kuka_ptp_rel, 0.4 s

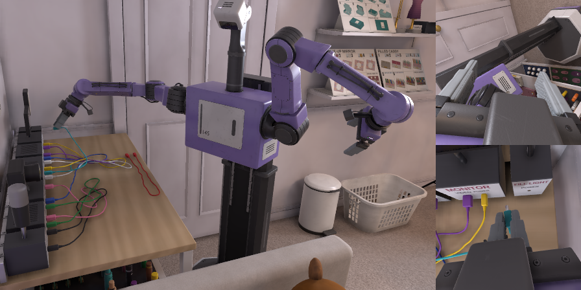R joints 101 122 82 74 -60 -65 -12, 265 -824 104, 56 -24 -79, -40 -92 -1, 12. L joints 157 -5 -90 124 30 -118 63, 34 438 304, -47 -57 -67, 69 24 -69, 94. Torso joints 687. Base. Camera 1177 722 675, -77 -53 -36, -59 81 5

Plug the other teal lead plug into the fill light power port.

R: PTP_REL {A1 3.38, A2 -5.53, A3 -9.67, A4 -9.13, A5 2.93, A6 6.48, A7 -4.95}
R: GRIP(0.0)
L: PTP_REL {A1 0.02, A2 0.19, A3 0.00, A4 -0.13, A5 -0.04, A6 0.04, A7 -0.03}
